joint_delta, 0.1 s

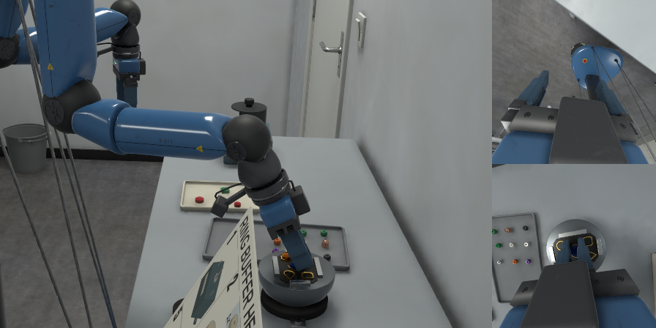R joints 44 -6 103 12 -73 -27, 401 -469 944, 43 -14 -89, -32 -95 0, 16. L joints 22 -25 129 0 -104 -22, 263 288 981, 0 0 -100, 0 -100 0, 94. Torso joints 845. Base. Camera -38 -1316 1486, 34 86 -37, 94 -35 5

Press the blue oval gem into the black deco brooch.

R500500501500499501515 L501500500500500499500 B500500500
